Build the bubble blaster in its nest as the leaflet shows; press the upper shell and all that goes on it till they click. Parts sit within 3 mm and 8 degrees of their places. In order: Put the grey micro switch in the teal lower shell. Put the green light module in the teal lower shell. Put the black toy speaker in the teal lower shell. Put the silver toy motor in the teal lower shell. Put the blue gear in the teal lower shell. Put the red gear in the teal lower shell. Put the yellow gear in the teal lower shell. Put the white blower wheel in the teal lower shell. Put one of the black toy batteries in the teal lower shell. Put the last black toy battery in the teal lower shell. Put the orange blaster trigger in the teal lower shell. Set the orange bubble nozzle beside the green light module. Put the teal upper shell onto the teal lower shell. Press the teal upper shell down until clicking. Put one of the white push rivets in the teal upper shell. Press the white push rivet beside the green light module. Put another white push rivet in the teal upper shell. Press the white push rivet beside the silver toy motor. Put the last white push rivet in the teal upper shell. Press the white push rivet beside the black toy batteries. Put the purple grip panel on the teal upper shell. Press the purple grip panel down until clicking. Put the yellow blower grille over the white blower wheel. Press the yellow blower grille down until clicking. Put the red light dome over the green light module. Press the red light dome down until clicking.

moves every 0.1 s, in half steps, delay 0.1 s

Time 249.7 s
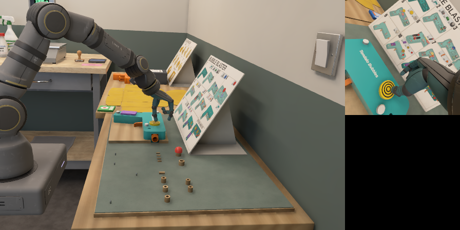C518 R497590525500600500593500537023t513515605i513563605m505537562e422510466

R552486351500524498500t500501500i500499500m500500501
R553494340500526500500i500502500m500500501
R554496338500528500500
R552498343500526500500
R542510370500522500500
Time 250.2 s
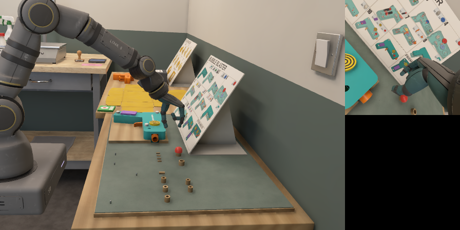C518 R507588498501600500598499522021t513517605i513563605m505537563e420506457

R530522406500516500500
R517524444
hold
hold
hold
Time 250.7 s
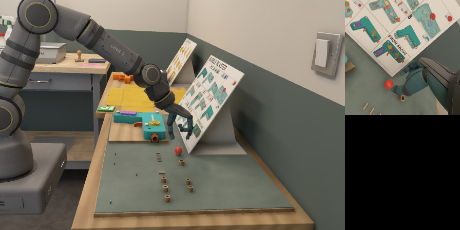C518 R512591483501600501599499513021t513517605i513563605m505537563e421506453

hold
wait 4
R499520502
R497538505
R497552505
R497552503
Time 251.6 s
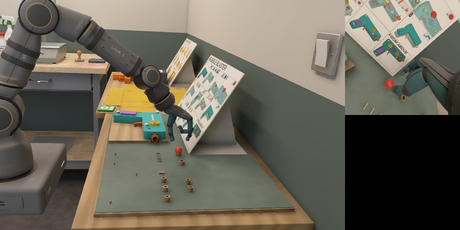C518 R512593483501600501599499513021t513517605i513563605m505537563e422506454

R500542500
R500532500t500504500i500498500
R500520500t500506500i500496500
R500512498i500496500
Rt500505500i500495500
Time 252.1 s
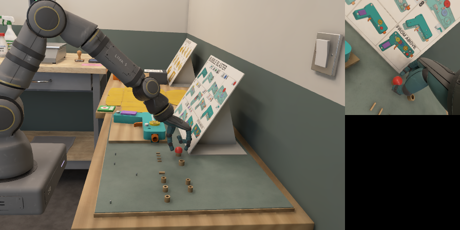C518 R512601484501600500599499513017t513519605i513561605m505537563e425508457

Rt500505500i500496500
Ri500495500
Rt500501500i500499500
Rt500505498i500496499m500500499
Rt501509497i501492498m500500497
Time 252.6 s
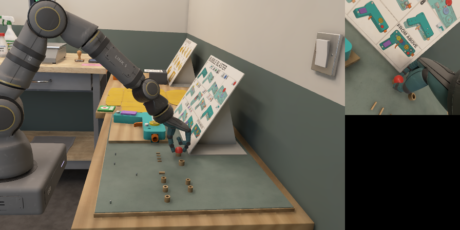C518 R511601483501600500599499513011t513523605i513557606m505537563e426508457

Rt500512496i501489497
Rt500511497m500500497
R502496500m500500497
R500476500
R497454505m500500497
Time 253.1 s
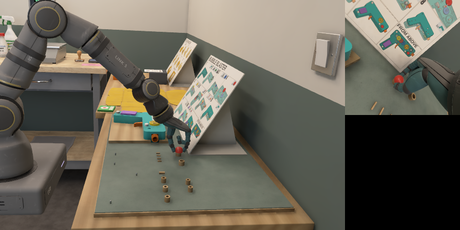C518 R511601483501600500599499513009t512525604i513556605m505537558e426508457

R476440529t501511497
R453440559
R424454591m500500498
R406468612
R397480623
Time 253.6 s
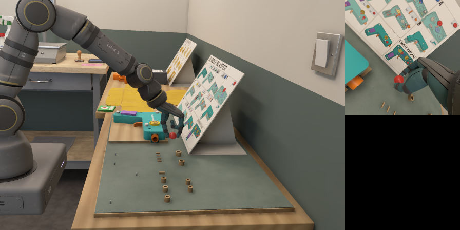C518 R504592492501600500599499513009t512525604i513556605m505537555e419505456

R397488623t502510497m500501498
R414502602
R438518573
R465520542
R482516519
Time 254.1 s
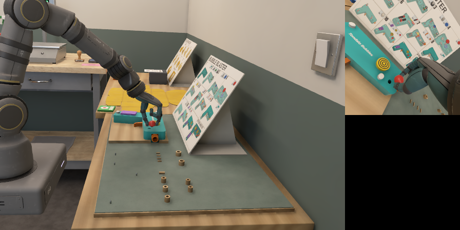C518 R487591512501600500599499513010t513525604i513556605m505538553e411504460

R493506506
hold
hold
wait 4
R502506500
R500510500
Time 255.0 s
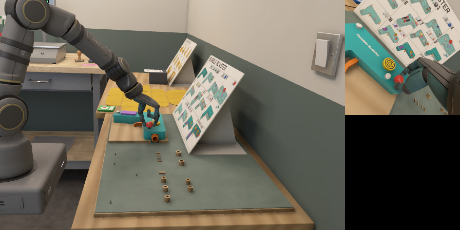C518 R486593514501600500599499513010t513525604i513556605m505538553e411504462

R500512500
hold
hold
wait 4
Rt500505499i501495499
Rt500499500i500499500
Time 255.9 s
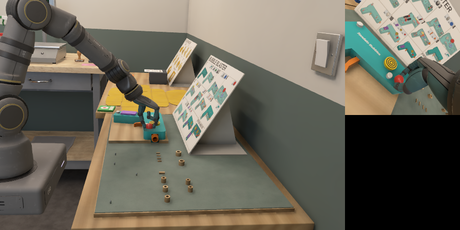C518 R486594514501600500599499513010t513525604i513556605m505538553e412505462

Ri500501500
R504500499t500499500i500502500
Rt500498500i500503500
R504496499
R506478499i500502500
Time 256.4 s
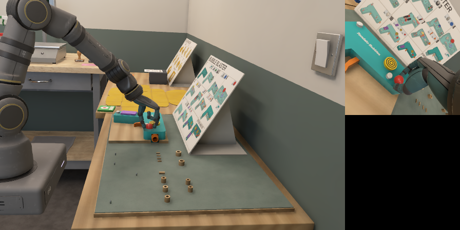C518 R486594514501600500599499513014t512522604i513559605m505538553e412505463

R512460499
R525464502i500499500
R535484501t500498500i500499500m500499502
R532508502m500499505
R521524501
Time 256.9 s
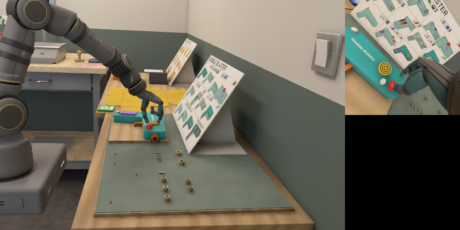C518 R489590515501600500599499513015t512521604i513559605m505537554e412504462

R510532500m500500505
R504540499m500500502
R503542497t502502500m500500502
Rm500500502
Rt503507500
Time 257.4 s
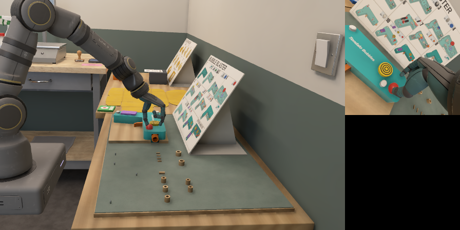C518 R490592515500600501599500513022t510513604i513559605m505537559e415506464

Rt504508501
Rt504509501m500500501
Rt505510501
R507530496499500496500t505511501
R507532496t505512500
R507534496t506512500
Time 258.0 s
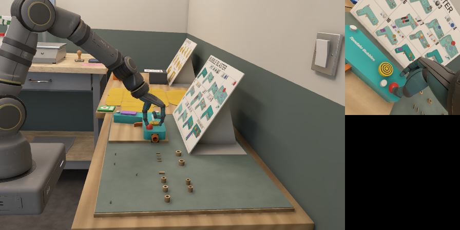C518 R490592515499600501599501514021t511514604i513559605m505536561e415506464

R504502501500500500500t506510500i500503500
Rt506510500m500500501
Rt506510500
Rt506510500
hold
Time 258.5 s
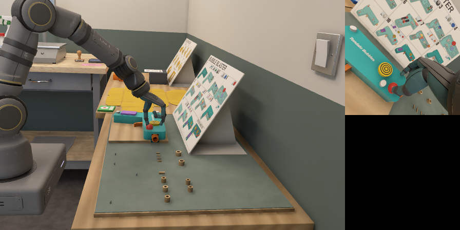C518 R490592515498600501599502514021t512515605i513562605m505536562e415506463

R504504501t506510499
R508500500499502496500
R506488500499502494500t506508498i500502500
R499464504t506502499i500507500
R480440511t505494499i500513500
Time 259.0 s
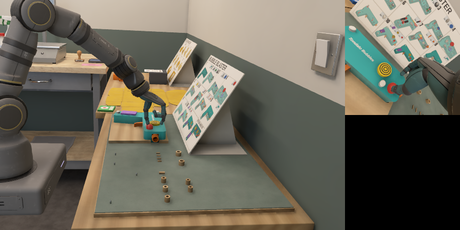C518 R491591515500600500599500514019t515518605i513563605m505536562e414506463

R439424521t499481500i500516500
R409422531t495475500i500517499
R403436532t495478498i500514498
R418452527
R448472515
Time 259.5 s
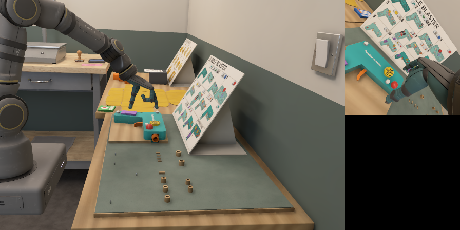C518 R478578520501600500599499513056t513493604i512587604m505536562e407502457

R473486507500502500500
Rt500499500
hold
R501500498500500500500
hold
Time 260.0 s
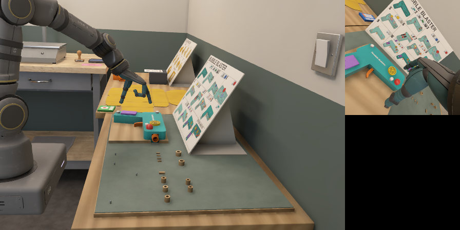C518 R473575521501600500599499512061t513489603i512589604m505536562e404502455

hold
hold
hold
hold
hold
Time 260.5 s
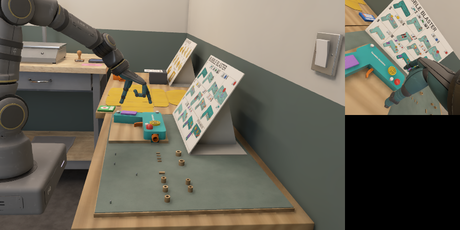C518 R473575521501600500599499513061t513489603i512589604m505536562e404502455

hold
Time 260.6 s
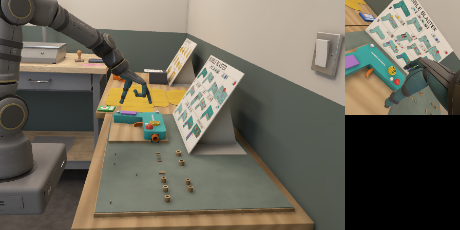C518 R473575521501600500599499513061t513489603i512589604m505536562e404502455

hold
hold
hold
hold
hold
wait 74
done
